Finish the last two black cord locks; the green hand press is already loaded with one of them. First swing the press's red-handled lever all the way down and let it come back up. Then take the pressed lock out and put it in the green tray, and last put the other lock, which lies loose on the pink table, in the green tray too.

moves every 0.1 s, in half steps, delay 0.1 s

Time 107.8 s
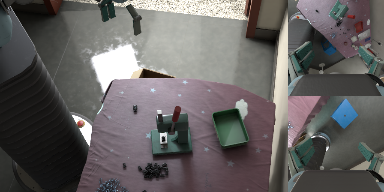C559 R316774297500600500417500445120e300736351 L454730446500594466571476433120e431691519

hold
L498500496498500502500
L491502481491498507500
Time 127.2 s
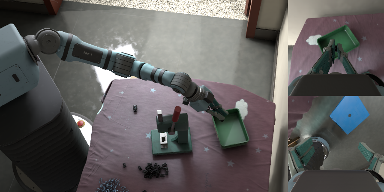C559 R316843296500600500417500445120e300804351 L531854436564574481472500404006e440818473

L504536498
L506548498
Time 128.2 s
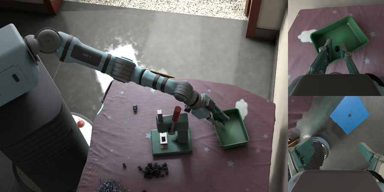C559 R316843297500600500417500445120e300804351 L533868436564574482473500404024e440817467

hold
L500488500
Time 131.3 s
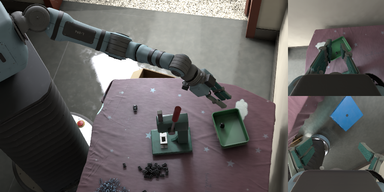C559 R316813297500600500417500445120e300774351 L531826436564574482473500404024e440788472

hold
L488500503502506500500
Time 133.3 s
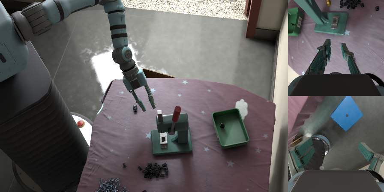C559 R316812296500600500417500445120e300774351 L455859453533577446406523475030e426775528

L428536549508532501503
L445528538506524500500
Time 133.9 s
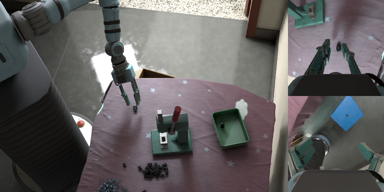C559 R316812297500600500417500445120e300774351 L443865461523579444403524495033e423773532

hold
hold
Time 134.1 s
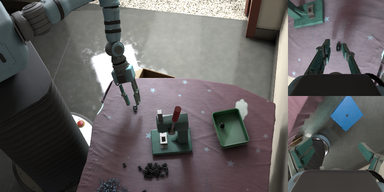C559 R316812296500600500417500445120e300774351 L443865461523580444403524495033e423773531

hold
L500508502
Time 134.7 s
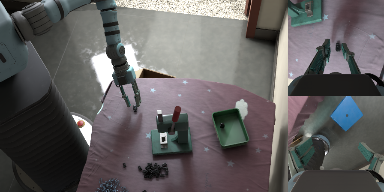C559 R316812296500600500417500445120e300774351 L443870461523580444403524495033e416782534

L498526498
L498520500
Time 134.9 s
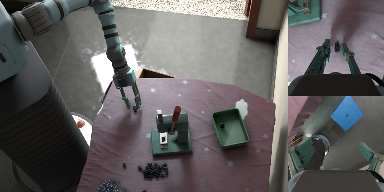C559 R316812296500600500417500445120e300774351 L443873460523579444403524495033e412787534

L500512500
hold
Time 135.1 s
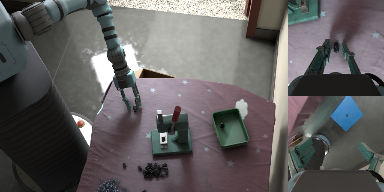C559 R316812296500600500417500445120e300774351 L443874460523579444403524495033e411789534

L500502500
hold
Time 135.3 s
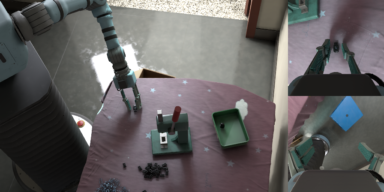C559 R316812296500600500417500445120e300774351 L443874460523580444403524495033e410789534

hold
L500502500500500500481
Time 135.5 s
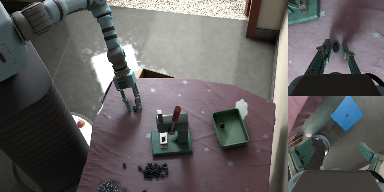C559 R316812297500600500417500445120e300774351 L443874460523580444403524495033e410789534

L500504500
hold
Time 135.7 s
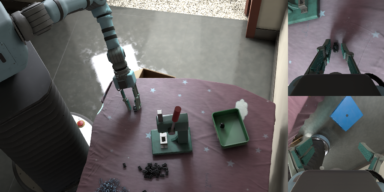C559 R316812296500600500417500445120e300774351 L443875460523580444403524495018e410789534

hold
hold
L502492502500500500495
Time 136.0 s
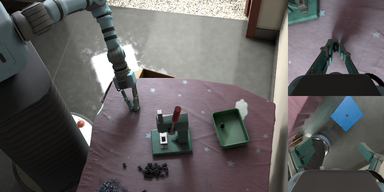C559 R316812296500600500417500445120e300774351 L443875460523579444403524495018e410790534

L502480502
L506464502500496498500
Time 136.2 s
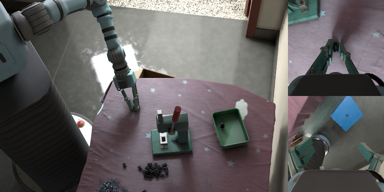C559 R316812296500600500417500445120e300774351 L443873461523580444403524495018e412787534

L510452499498492498500
L521446488494484500500
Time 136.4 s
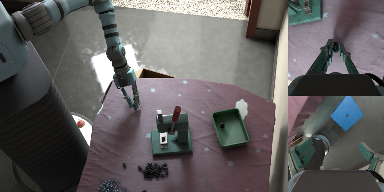C559 R316812297500600500417500445120e300774351 L444868461525579445403525492018e418780534

L534450476490476501500
L547454467486470499500
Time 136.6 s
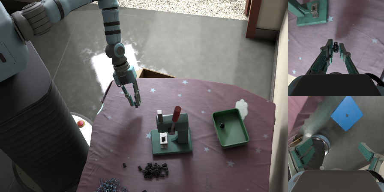C559 R316812296500600500417500445120e300774351 L447863459528578445404523484018e424773531

L555458464484466499500
L557460462482464497500
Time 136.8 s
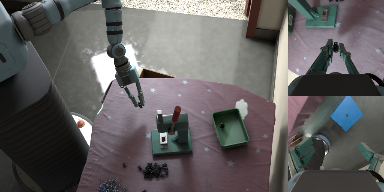C559 R316812296500600500417500445120e300774351 L453859455535576444407522472018e427772528

L559462464484462497500
L563460467484464499500
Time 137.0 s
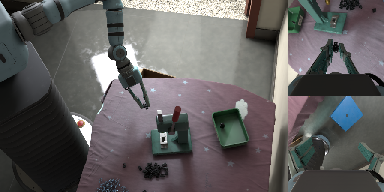C559 R316812296500600500417500445120e300774351 L459855451543572446411521458018e426774528

L568456469486468499500
L578452472488470497500
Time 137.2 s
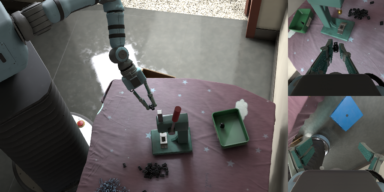C559 R316812297500600500417500445120e300774351 L465850448548570447417518448018e428775526

L588448476490472497500
L594444479490474497500
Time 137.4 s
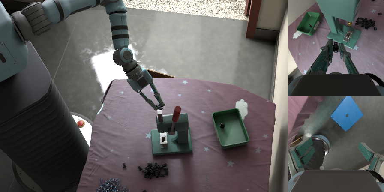C559 R316812296500600500417500445120e300774351 L474845445554568450422516439018e430775524

L600442481490476497500
L602442482490476497500
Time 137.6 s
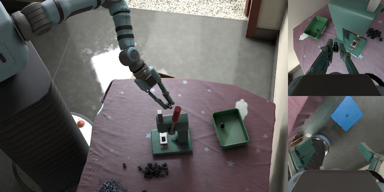C559 R316812296500600500417500445120e300774351 L485839443558567453428515432018e432775521

L598444483490476497500
L596444481490476497500
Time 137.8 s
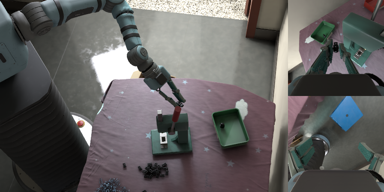C559 R316812296500600500417500445120e300774351 L495833442561565455434512426018e432779518

L596444481490476497500
L598442479490476497500
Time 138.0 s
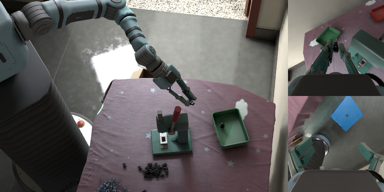C559 R316812297500600500417500445120e300774351 L505828440565564459440510421018e433785512

L596444481490476497500
L596444481490476495500
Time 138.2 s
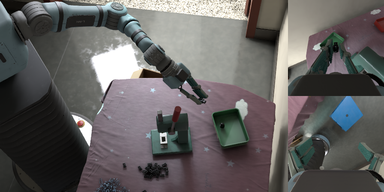C559 R316812296500600500417500445120e300774351 L515822438568563462446507416018e435790504

L596442481490476495500
L590446481490476497500
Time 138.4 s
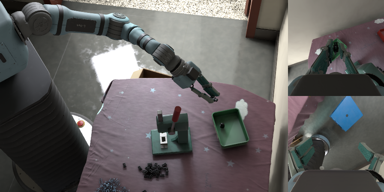C559 R316812296500600500417500445120e300774351 L525816436571561465453504412018e437791493

L584448482492478497500
L563462485494482498500
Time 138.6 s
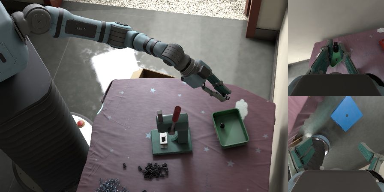C559 R316812296500600500417500445120e300774351 L534811434573560468460501409018e440788481

L541474489496488498500
L520486496
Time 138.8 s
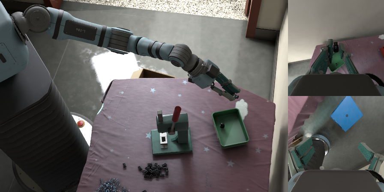C559 R316812296500600500417500445120e300774351 L539808433575559471464500407018e442784475

L506494498500498498500
hold
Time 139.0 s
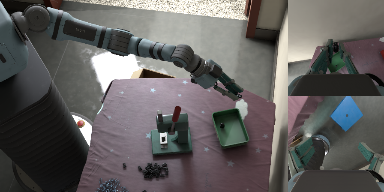C559 R316812296500600500417500445120e300774351 L540808433576559472465500406018e442784474

hold
hold
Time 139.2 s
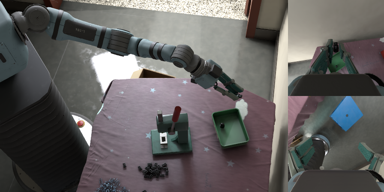C559 R316812296500600500417500445120e300774351 L540808433576559472465500406018e442784474

R500506500 L498504500
R500514500e500516500 L498514500e500516500
R500526502e500530500 L500526500e500528500
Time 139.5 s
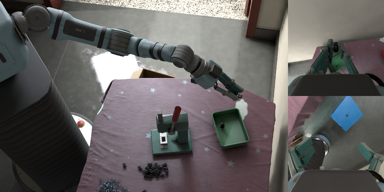C559 R316813296500600500417500445120e300775351 L540808433576559472465500406018e442785474

R500536502e500540500 L500538500e500540500
R500544500e500542500 L502542500e500542500
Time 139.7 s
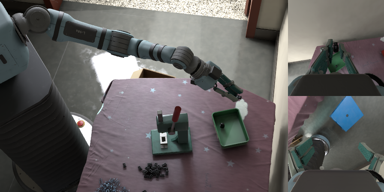C559 R316816297500600500417500445120e300779351 L540812433576559472465500406018e442789474

R500554500e500548500 L500554500e498548500
R500550500e500548500 L500550500e498546500
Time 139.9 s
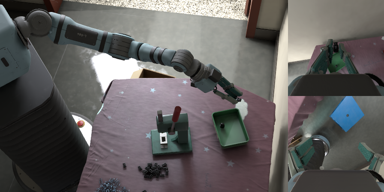C559 R316822297500600500417500445120e300784351 L540817433576559472465500406018e442793474

R500546500e500546500 L498546500e500546500
R498540500e500542500 L500540502e500542500
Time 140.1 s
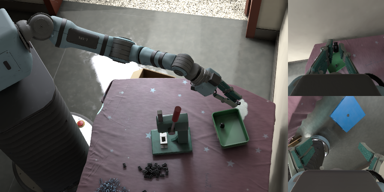C559 R316827297500600500417500445120e300789352 L540822433576559472465500406018e442798474

R498542500e500542500 L500542502e500542500
R500544500e500544500 L500542500e500542500
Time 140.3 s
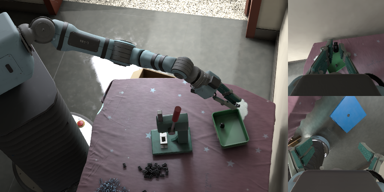C559 R316831297500600500417500445120e300793351 L540827433576559472465500406018e442803474

R500540500e500542500 L500540500e500542500
R500540500e500542500 L500542500e500544500
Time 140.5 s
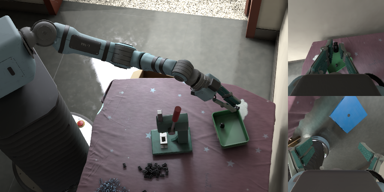C559 R316836297500600500417500445120e300798352 L540831433576559472465500406018e442807473

R500542500e500544500 L500542500e500544500
R500546500e500546500 L498544500e500546500
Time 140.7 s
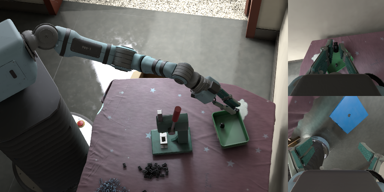C559 R316840296500600500417500445120e300802351 L540836433576559472465500406018e442812474

R500544500e500544500 L498544500e500544500
R500540500e500542500 L500542500e500542500
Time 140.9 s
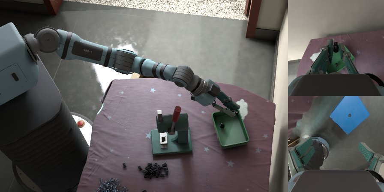C559 R316845296500600500417500445120e300807351 L540840433576559472465500406018e442817474

R500542500e500544500 L500542500e500542500
R500544500e500546500 L500544500e500544500
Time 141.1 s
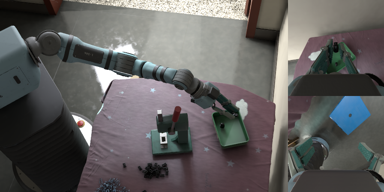C559 R316850296500600500417500445120e300812351 L540845433576559472465500406018e442821473

R500544500e500544500 L500542500e500544500
R498544500e500546500 L500544500e500544500
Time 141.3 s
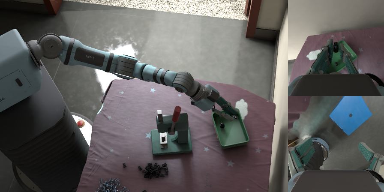C559 R316854296500600500417500445120e300816351 L540850433576559472465500406018e442826473

R498542500e500544500 L500542500e500544500
R500534500e500540498 L500534500e502542502
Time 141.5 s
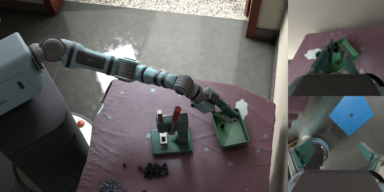C559 R316859296500600500417500445120e300821351 L540854433576559472465500406018e442830473

R500526502e502532498 L500524502e502534502
R500514502 L500512502e500518502
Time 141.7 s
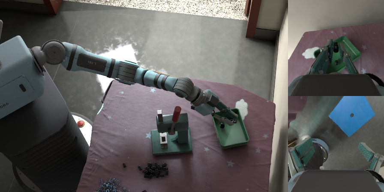C559 R316863296500600500417500445120e300825351 L540858433576559472465500406018e442834474

R500504500
hold
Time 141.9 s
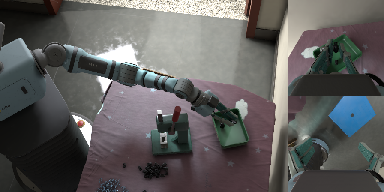C559 R316864297500600500417500445120e300825351 L540859433576559472465500406018e442835474

hold
hold
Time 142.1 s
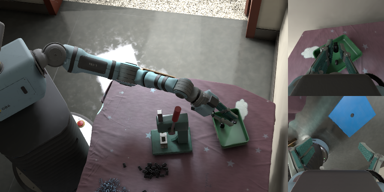C559 R316863297500600500417500445120e300825351 L540858433576559472465500406018e442835474

L500512498
L502522498
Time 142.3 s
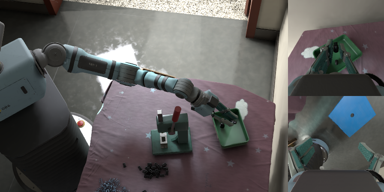C559 R316863297500600500417500445120e300825351 L540859433576559472465500406018e442835473

L506536498
L508548499
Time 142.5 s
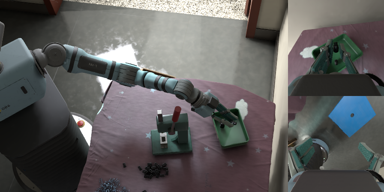C559 R316863297500600500417500445120e300825351 L540861433576559472465500406018e442835472

L506550496
L504542498
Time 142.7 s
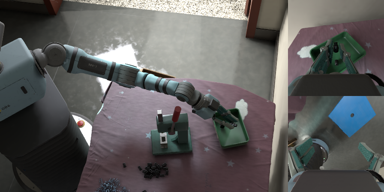C559 R316863297500600500417500445120e300825351 L541867432576559471464500407018e441835470

L502528498
L500516500500498500513
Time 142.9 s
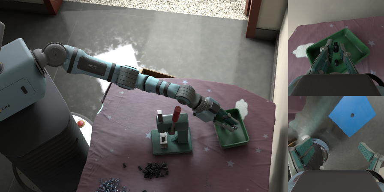C559 R316864296500600500417500445120e300825351 L542871432576559471465500407018e441835469

hold
hold
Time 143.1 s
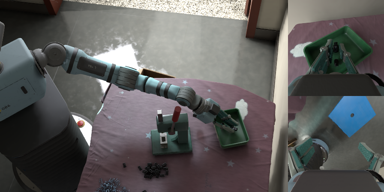C559 R316864296500600500417500445120e300825351 L542872432576559472465500406027e441835469

L500502500
hold
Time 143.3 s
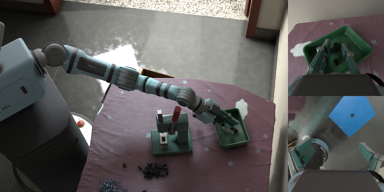C559 R316864297500600500417500445120e300825351 L542872432576559472465500406031e441835468

hold
hold
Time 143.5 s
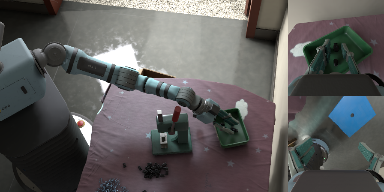C559 R316864297500600500417500445120e300825351 L542872432576559472465500406031e441835468

hold
hold
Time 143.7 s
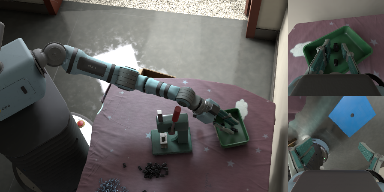C559 R316864297500600500417500445120e300825351 L542872432576559472465500406031e441835468

hold
hold
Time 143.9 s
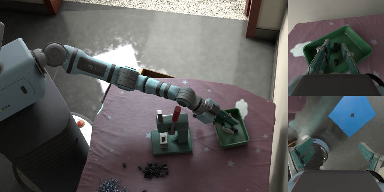C559 R316864297500600500417500445120e300825351 L542872432576559472465500406031e441835468

L498492500
L496478502500500500503
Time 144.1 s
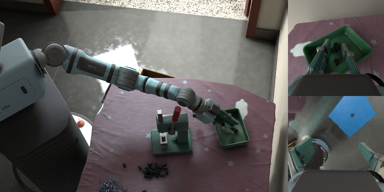C559 R316864297500600500417500445120e300825351 L541872432576559472465500406031e441835469

L492456503
L486442505498502500515
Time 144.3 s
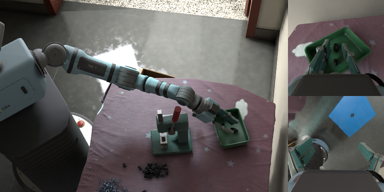C559 R316864296500600500417500445120e300825351 L541868432576559472466501406034e441836471

L477438506
L469444508500500500529
